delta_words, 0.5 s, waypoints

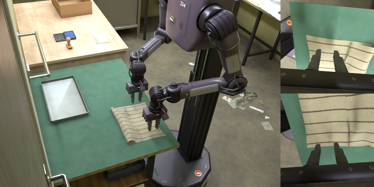R 32 1032 1206, 0 100 0, -92 0 -38, 32. L 119 1032 1002, 0 100 0, -92 0 -39, 30. Base. Camera 1086, 3 63 77, 100 -5 0

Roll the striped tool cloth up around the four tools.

R right 58 up 1 away 25 tipaway 0 open 1 L right 58 up 2 away 25 tipaway 0 open 2 B499500499
